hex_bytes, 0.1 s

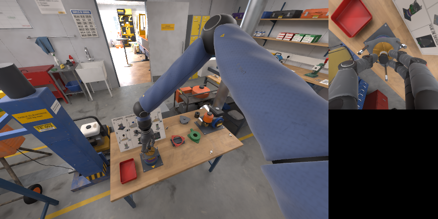R -111 704 436, 1 100 0, 36 -1 93, 26, tips 0 -25 176, 15 23 178, -15 23 178. Base. Camera 889, 0 64 77, 100 0 0

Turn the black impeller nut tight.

8067FF8008018027E0E1C80081980C8007DF8008007E1801800800800
